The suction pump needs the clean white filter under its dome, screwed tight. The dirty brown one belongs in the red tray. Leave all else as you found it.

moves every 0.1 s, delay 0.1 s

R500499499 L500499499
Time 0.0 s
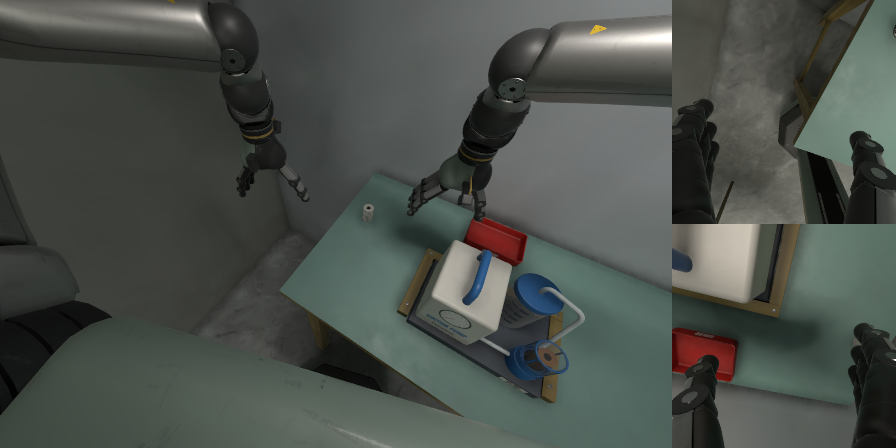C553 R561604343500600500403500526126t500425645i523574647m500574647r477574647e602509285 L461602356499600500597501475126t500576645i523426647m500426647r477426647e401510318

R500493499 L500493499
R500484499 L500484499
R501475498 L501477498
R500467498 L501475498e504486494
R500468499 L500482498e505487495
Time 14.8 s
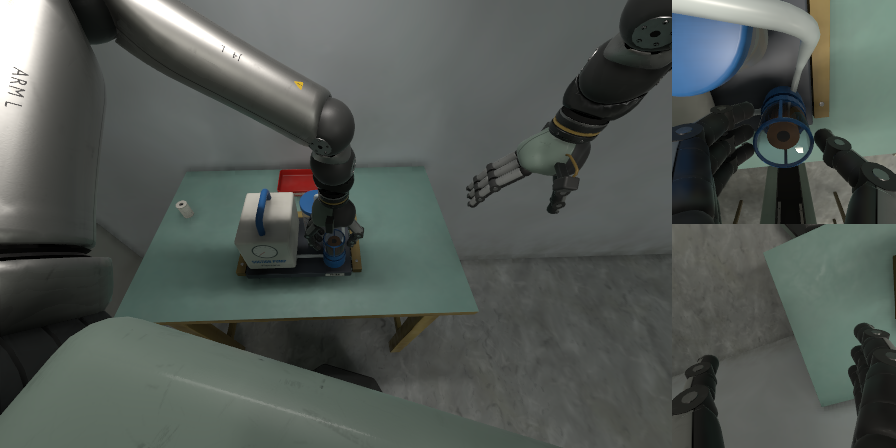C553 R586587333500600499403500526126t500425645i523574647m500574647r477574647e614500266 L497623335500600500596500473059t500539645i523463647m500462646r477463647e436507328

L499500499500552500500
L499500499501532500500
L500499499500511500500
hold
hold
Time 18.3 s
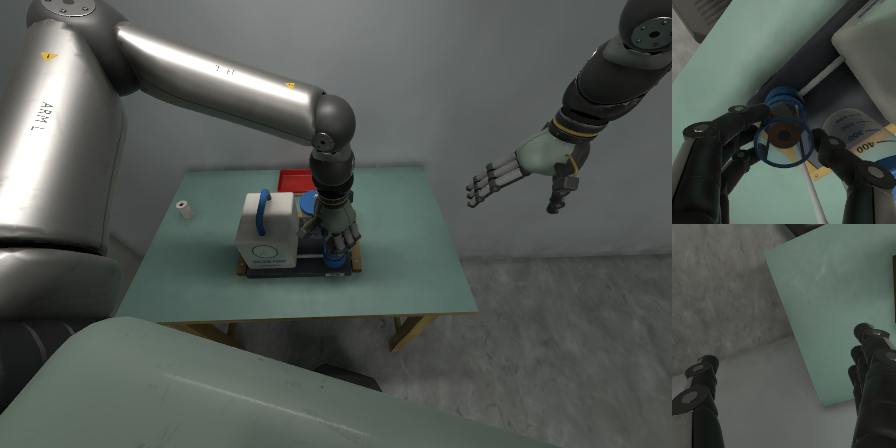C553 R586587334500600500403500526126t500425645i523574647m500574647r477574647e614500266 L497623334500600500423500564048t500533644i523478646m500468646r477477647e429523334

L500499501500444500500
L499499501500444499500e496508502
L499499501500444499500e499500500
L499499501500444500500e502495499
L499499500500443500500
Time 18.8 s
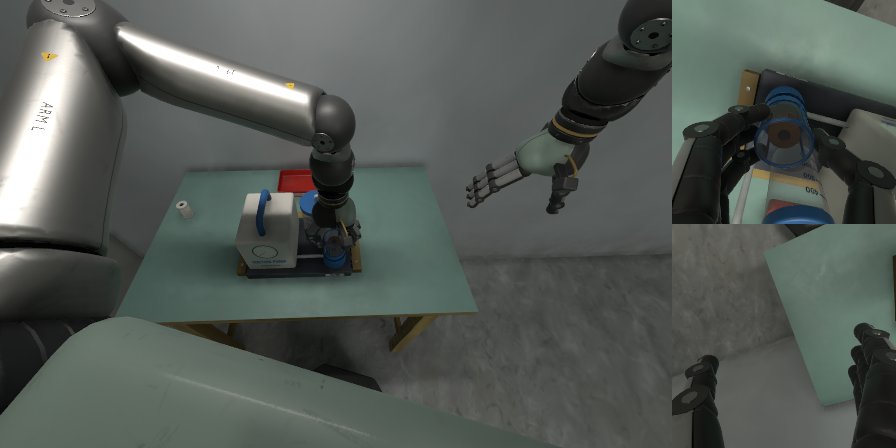C553 R586587334500600499403500526126t500425645i523574647m500574647r477574647e614500267 L497623334500600500406500466048t500533644i523478646m500468646r477477647e429523334

L499499500500447500500e498505501
L499499500500468499500
L499499500500489500500
L499499500500498500500
hold
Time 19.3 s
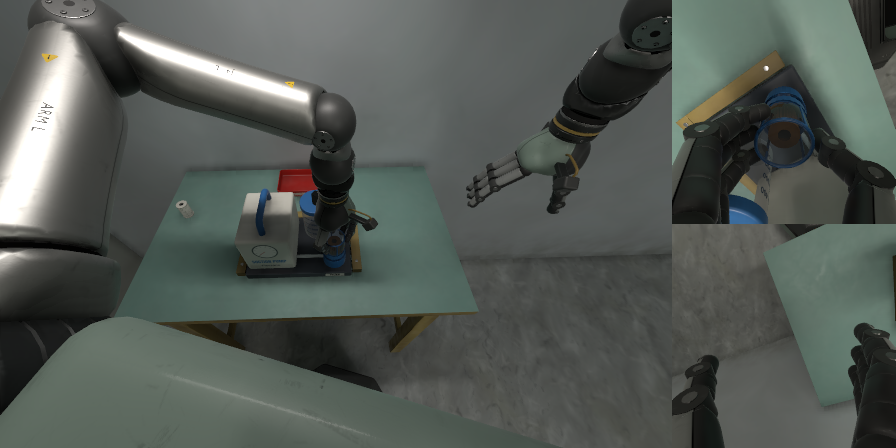C553 R586586334500600499403500526126t500425645i523574647m500574647r477574647e614500266 L497622335500600500442500418048t500534644i523478646m500468646r477477647e428524334

Lt500482495i500509497m500511498r500511497
L499499500500501500500t500494499i500503499m500504499r500504499
L499499500500503500500t500501500i500499500m500499500r500499500
hold
L498499499501503500500i500499500m500499500r500499500
L498499499501504500500t500500499i500499500m500499500r500499500
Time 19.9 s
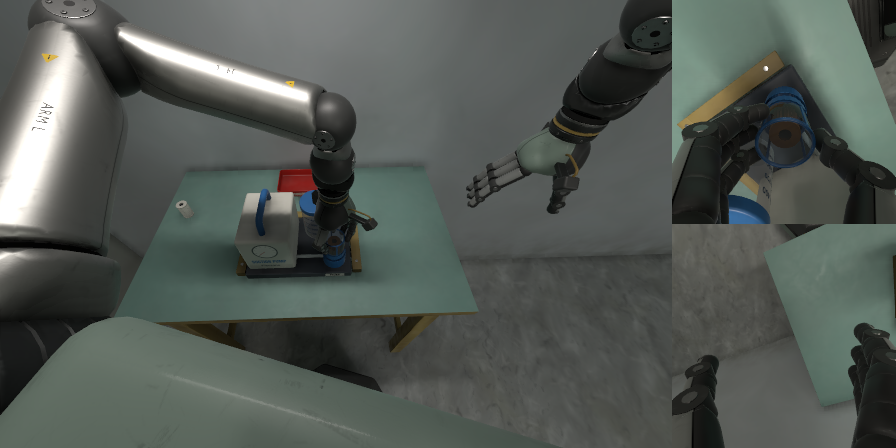C553 R586587334500600499403500526126t500425645i523574647m500574647r477574647e613500266 L497622335500600499440499420051t500536645i523477646m500467646r477476647e428524334

L499499500500508500500t500502500i500497500m500497500r500497500
L499499500500526500500t500506500i500491500m500493500r500491500
L499499499500545500500t500507500i500486499m500494500r500488499e502494499
L500500498500553500500i500488500m500497501r500490500
L500499499500555499500t500501500i500494500m500501500e504490497
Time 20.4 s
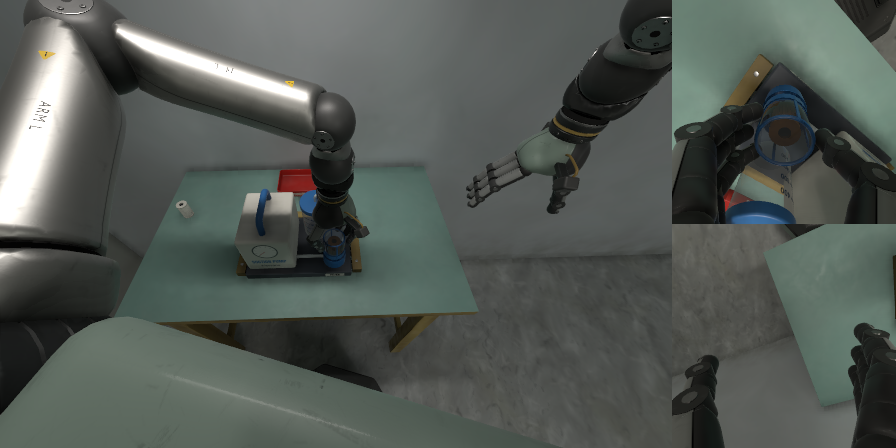C553 R586587333500600499403500526126t500425645i523574647m500574647r477574647e614500266 L496622335499600500414499448060t500540645i523469647m500462646r477469647e429522334

L499499499500556499500t500498500
L500499499501556500500m500502500
L500500499501556500500t500497501e506492498
L500500499500556500500m500501500
L499499499500557500500
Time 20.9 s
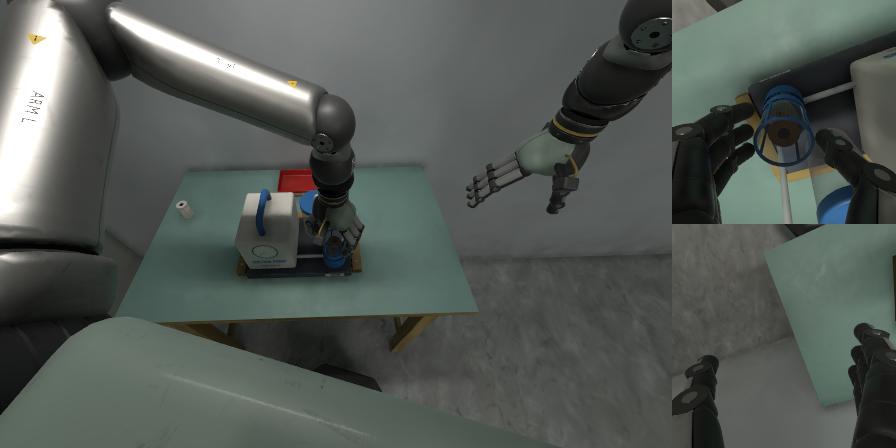C553 R586587333500600499403500526126t500425645i523574647m500574647r477574647e614500266 L497623335500600500412500547060t500540645i523463647m500462647r477463647e430517332

L499499499501556500500t500499500e504491497
L499499499501555499500
L500499499500555500500e507489496
L500499499500556500500
L500499499501556500500
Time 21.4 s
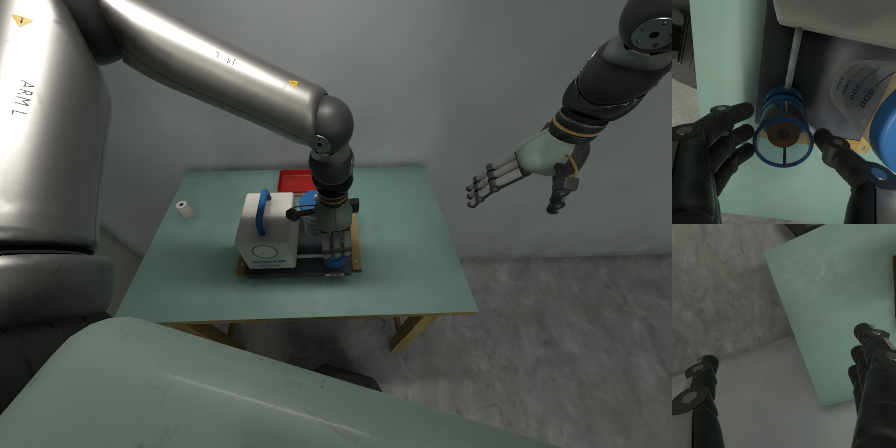C553 R586587334500600499403500526126t500425645i523574647m500574647r477574647e614500266 L497623335500600500497500600058t500539645i523463647m500463647r477463647e433512330

L499500498501556500500e506490496
L499499499500556500500
L499499499500556500500e502498499
L499499499500555499500
L499500499500555499500
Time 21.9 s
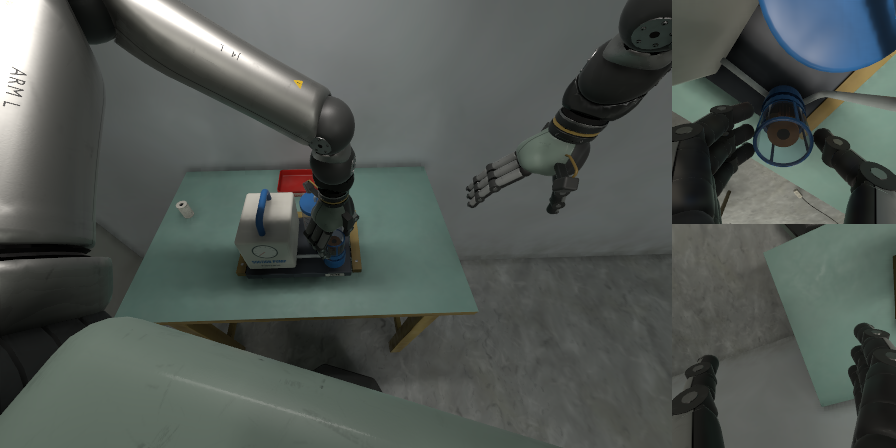C553 R586587334500600499403500526126t500425645i523574647m500574647r477574647e614500266 L497622335500600500585500552058t500538645i523463647m500463647r477463647e435508329

L499499500501556500500e500503502
L500499499501556500500
L500500499501555500500
L499499499501556500500e500501501
L499499499500552500500
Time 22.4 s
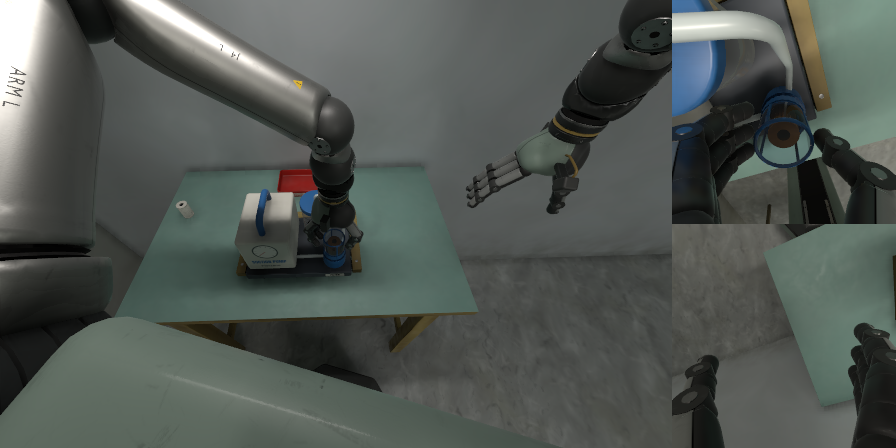C553 R586587334500600499403500526126t500425645i523574647m500574647r477574647e614500266 L497623335500600500588500453058t500538645i523463647m500463647r477463647e436507328

L499500499500533500500e498504502
hold
hold
hold
Lt500496500i500503500m500503500r500504500
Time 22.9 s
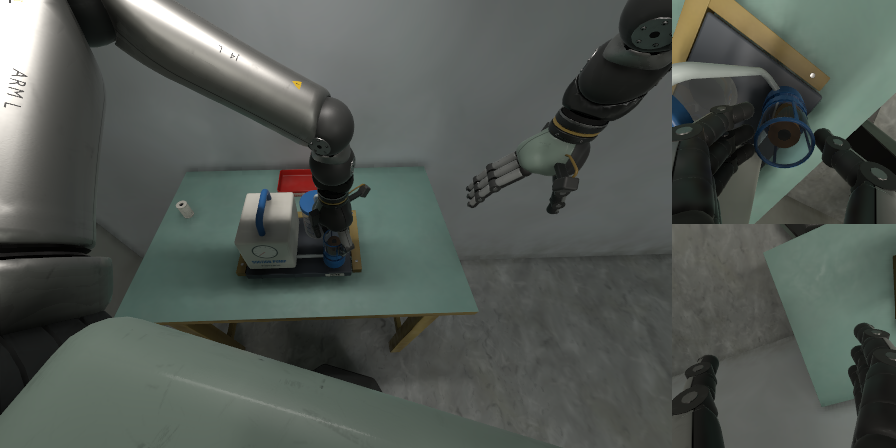C553 R586587334500600499403500526126t500425645i523574647m500574647r477574647e614500266 L497623335500600500555500416058t500538645i523463647m500463647r477463647e435508329

L500499499500499500500t500495500i500505500m500505500r500505500
L500499500500498500500t500495500r500505500
Lt500495500i500505500m500505500r500506500
L499499499500498499500t500500499i500505500m500500499r500505500
Li500505500m500499500r500506500
L499499499500498500500i500505500r500506500
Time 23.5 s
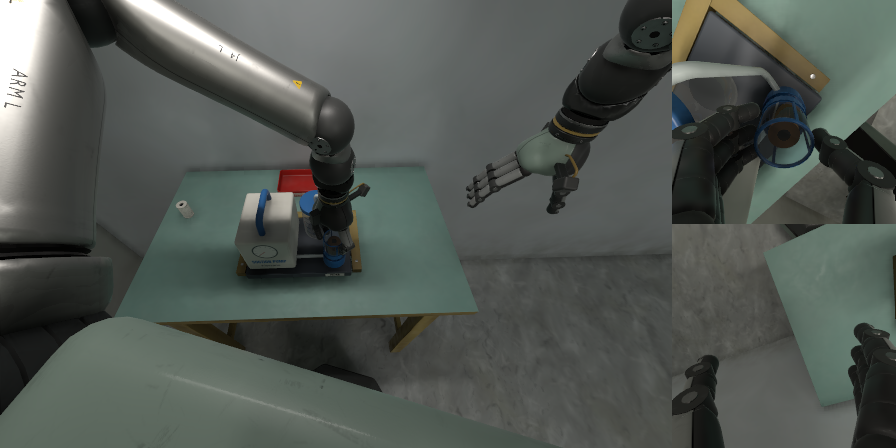C553 R586587334500600499403500526126t500425645i523574647m500574647r477574647e614500266 L497622335500600500557500418051t500535645i523469647m500466647r477470647e434508329

Li500505500r500506500
L500499499500498500500i500505500r500506499
Lt500500501i500505500r500501500
L499500499500499500500i500505500
L499500499500495500500t500495500i500502500m500502500r500504499
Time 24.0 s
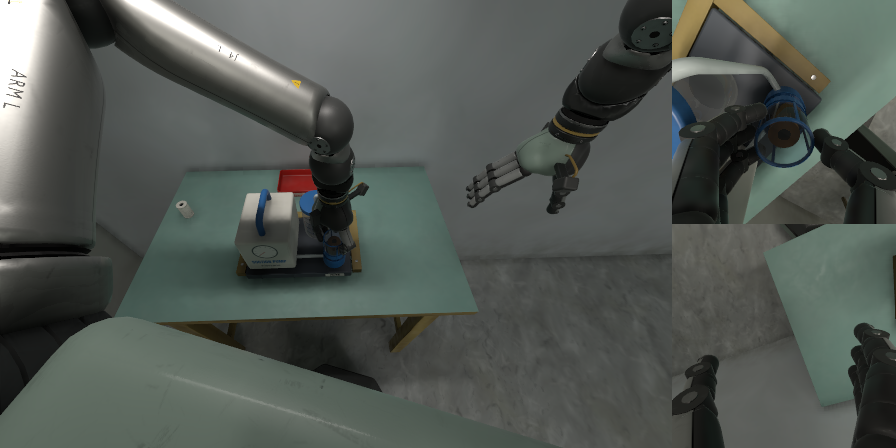C553 R586587334500600499403500526126t500425645i523574647m500574647r477574647e614500266 L497622335500600500560500420053t500536644i523475647m500465647r477475647e434509329

L500499499500475500500t500485497i500505498m500507499r500509498
L500499499500455500500t500477494i500509497m500512498r500513496
L499499499499447500500t500476493i500511496m500512497r500514495e497509504
L499499499499445500500t500476493i500513496m500514497r500516495
L499499499500444500500i500512497
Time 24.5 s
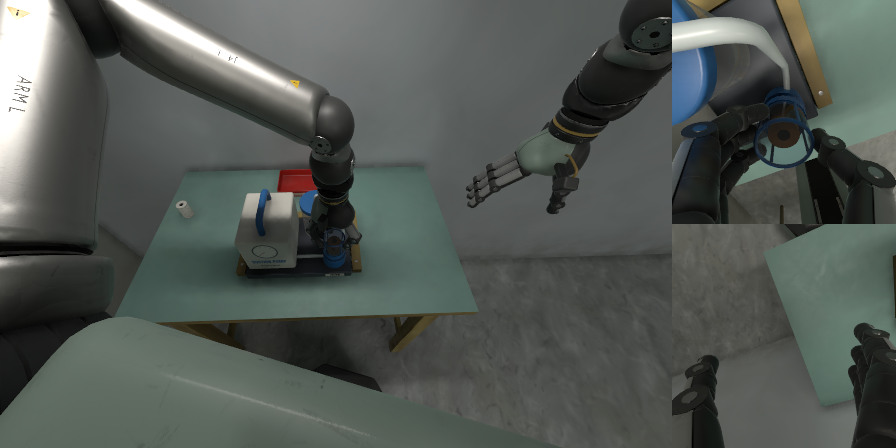C553 R586587333500600499403500526126t500425645i523574647m500574647r477574647e614500266 L497622335500600500593500463049t500534645i523477646m500467646r477476647e433511330

L499499499500444500500m500513498
L500499499500445500500e498508503
L500499499500444500500
L500499499500445500500
L500499499499443500500e498508503
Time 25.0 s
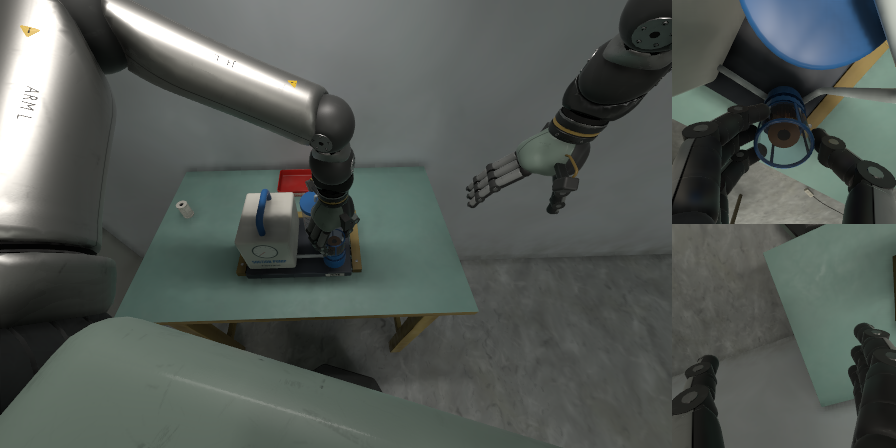C553 R586587333500600499403500526126t500425645i523574647m500574647r477574647e614500266 L497622335500600500579500562048t500534645i523478646m500467646r477476647e431516332

L500499500499445500500
L500499500500445500500
L500499500500445500500
L500499500500444500500e499507502
L500499500500444500500
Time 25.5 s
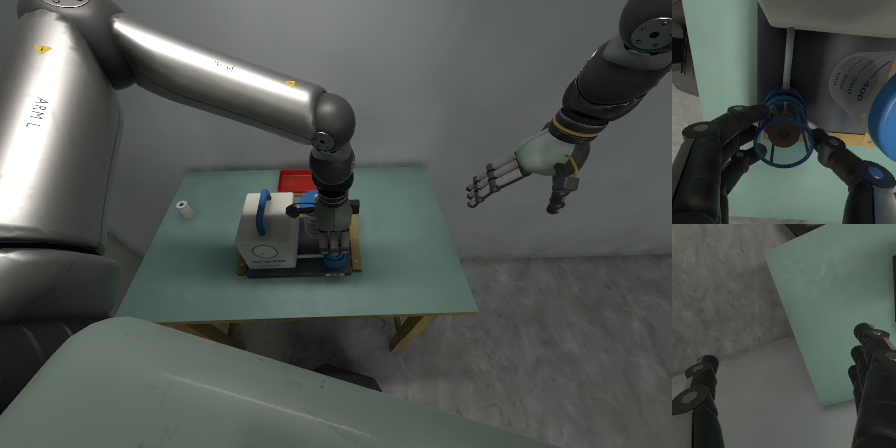C553 R586587334500600500403500526126t500425645i523574647m500574647r477574647e614500267 L496622335500600500486500599048t500533645i523478646m500467646r477476647e429522334

L500499500500444500500e501498500
L500499500500445500500e502495499
L500499500500444500500
L500499501500445500500e499504501
L500499501500444500500e502495499
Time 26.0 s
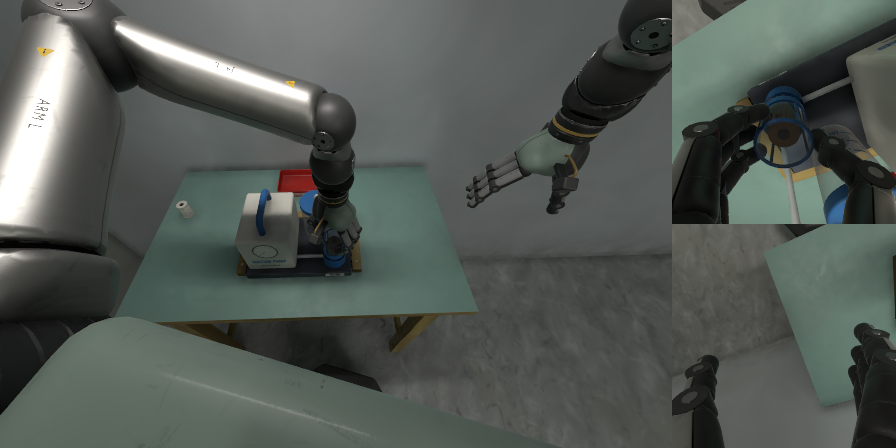C553 R586587334500600499403500526126t500425645i523574647m500574647r477574647e614500267 L497622335499600500407500537048t500533644i523478646m500467647r477476647e429522334

L500499500500444500500
L499499501500444500500e498504501
L499499501500444500500
L499499500500447500500
L499499500500468500500
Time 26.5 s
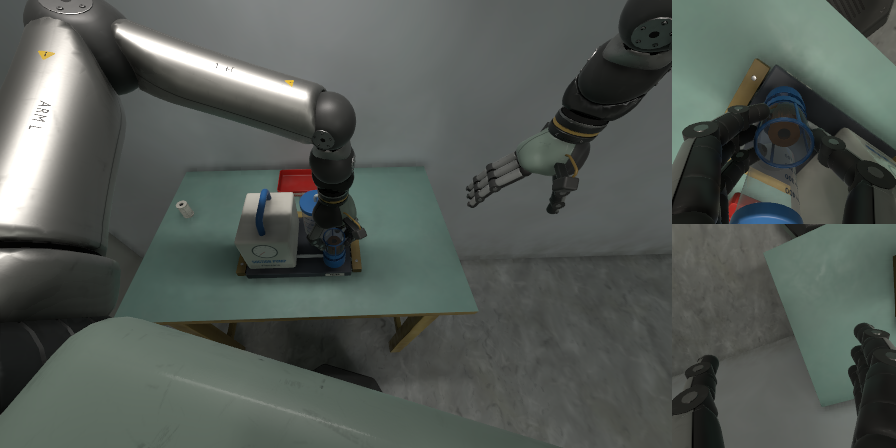C553 R586587334500600499403500526126t500425645i523574647m500574647r477574647e614500267 L497622335500600500421499438048t500534645i523478646m500467647r477476647e428523334

L499499500500488500500
hold
hold
L499499500501502500500t500482495i500508497m500510498r500512497
L499499500501503500500t500494499i500503499m500503499r500504499
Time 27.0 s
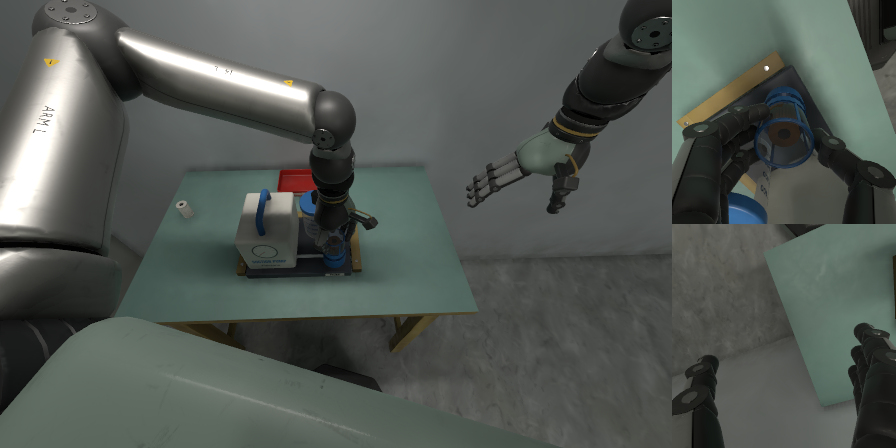C553 R586587334500600499403500526126t500425645i523574647m500574647r477574647e614500266 L497622334500600500443500418048t500534645i523478646m500467647r477476647e428525335

L499499500500503500500t500501500i500499500m500499500r500499500
L499499500500503500500
L498499500500504500500i500499500m500499500r500499500
L498499500500508500500t500500499i500499500m500499500r500499500e501496499
L499499500500526500500t500502500i500497500m500497500r500497500
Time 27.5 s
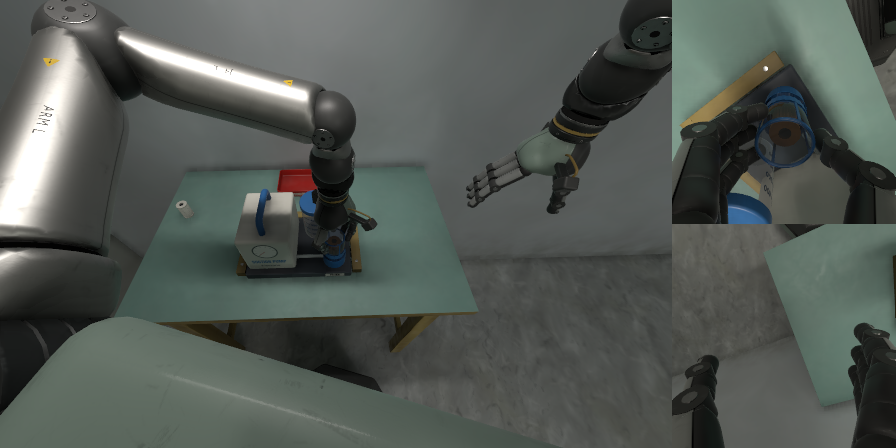C553 R586587334500600499403500526126t500425645i523574647m500574647r477574647e614500266 L497622335500600500438500421052t500536645i523476647m500466647r477475647e428525334

L500499499501545500500t500506500i500492500m500494500r500492500
L500500498501554500500t500507500i500487499m500495500r500489499e503493499
L499500499500555500500t500505500i500489500m500498500r500491500
L499499499500556500500t500501500i500494500m500501500e504490497
L499499499500557500500t500498500m500502500
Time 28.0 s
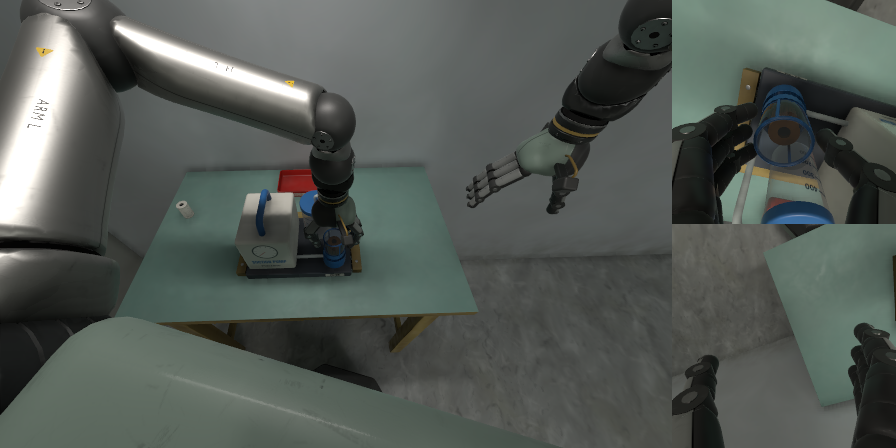C553 R586587334500600499403500526126t500425645i523574647m500574647r477574647e614500266 L497622335500600500401500486063t500542645i523465646m500461647r477466646e429521334

L500499499500556500500t500497500r500499500
L500499499501555500500t500497500e504492498
L500499499501556499500
L499499499500556500500e504491497
L499500498500557500500
